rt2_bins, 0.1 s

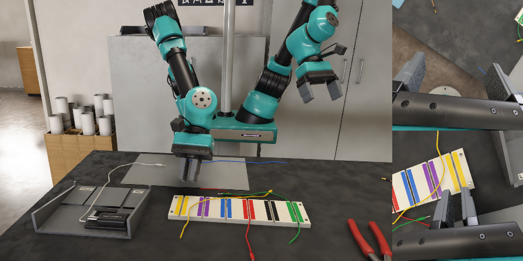R 809 -67 55, 64 -8 -77, -13 -99 -1, 15. L 537 294 202, 54 28 -79, 46 -89 0, 94. Camera 1425 28 395, -93 -12 -34, -12 99 0

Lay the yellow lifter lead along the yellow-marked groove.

0 131 131 127 129 130 115 217 128 128 128 128 128 128 0
